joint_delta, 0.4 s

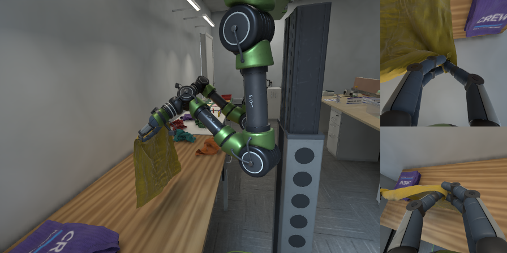R joints 19 -11 140 71 -94 76, 478 -168 1203, 76 31 -58, 20 -95 -24, 0, tips 0 -4 145, 12 4 147, -12 3 147. L joints -29 -13 139 -58 -90 -77, 479 158 1156, 74 -4 -67, 17 98 13, 0, tips 0 7 144, 12 -4 147, -12 -5 144. Torso joints 759. Base. Camera 86 885 1411, 25 -93 -27, -97 -24 -6

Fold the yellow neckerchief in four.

R500500501501501500500t500522486i500481490m500482490 L499496501498504504500t500480489i500518490m500512494 B500500500
